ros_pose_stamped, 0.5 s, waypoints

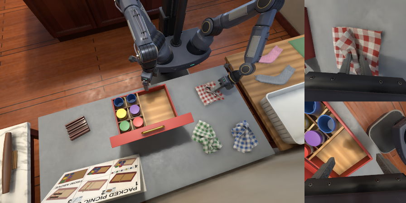R 343 -320 995, 0 0 -100, -82 57 1, 104. L 449 80 828, 1 -59 -81, 1 81 -59, 20. Base. Camera 759 -421 1730, -37 10 -93, 29 96 -2
right_pose: {position: {x: 0.3431, y: -0.3196, z: 0.9947}, orientation: {x: 0.465, y: -0.885, z: -0.003, w: 0.001}}
right_gripper: {position: 0.1041}
left_pose: {position: {x: 0.4487, y: 0.0802, z: 0.8278}, orientation: {x: 0.004, y: 0.951, z: -0.309, w: 0.006}}
left_gripper: {position: 0.0203}
base: {forward: 0.0000, left: 0.0000, turn_left: 0.000}

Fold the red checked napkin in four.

right_pose: {position: {x: 0.3588, y: -0.2737, z: 0.9878}, orientation: {x: 0.403, y: -0.915, z: -0.004, w: 0.001}}
right_gripper: {position: 0.0641}
left_pose: {position: {x: 0.4492, y: 0.1048, z: 0.8503}, orientation: {x: 0.004, y: 0.951, z: -0.310, w: 0.006}}
base: {forward: 0.0000, left: 0.0001, turn_left: 0.000}
